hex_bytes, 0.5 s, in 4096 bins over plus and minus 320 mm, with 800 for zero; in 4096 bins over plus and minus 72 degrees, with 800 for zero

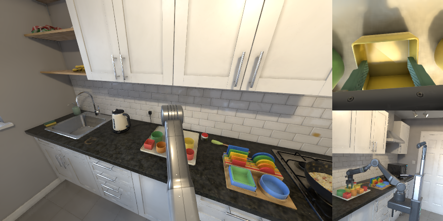R 57 621 799, 0 100 1, 94 0 -33, 68. Base. Camera 691, 0 40 91, 100 0 0

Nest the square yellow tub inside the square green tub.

7A28DA6558008008005BA800800800
